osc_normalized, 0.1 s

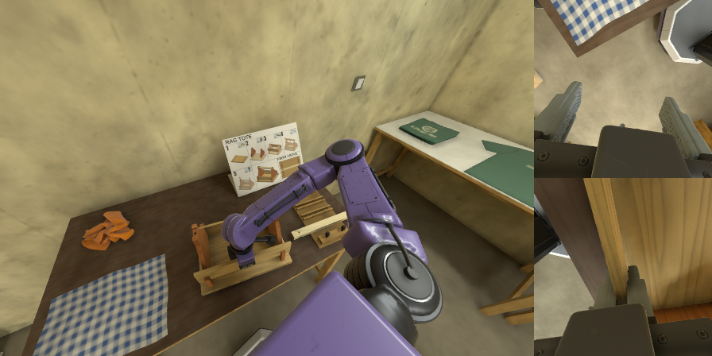R 350 -142 94, 0 0 -100, 94 -33 -1, 14. L 330 400 299, 0 0 -100, -77 -64 0, 94. Base. Head -38 44. Camera 115 -50 726, 57 -44 -69, -61 -79 0

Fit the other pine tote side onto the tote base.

[0.007, 0.001, -0.003, 0.000, 0.000, 0.000, 1.00, 0.000, 0.000, 0.000, 0.000, 0.000, 0.000, -1.00, 0.000, 0.000, 0.000, 0.000, 0.000]
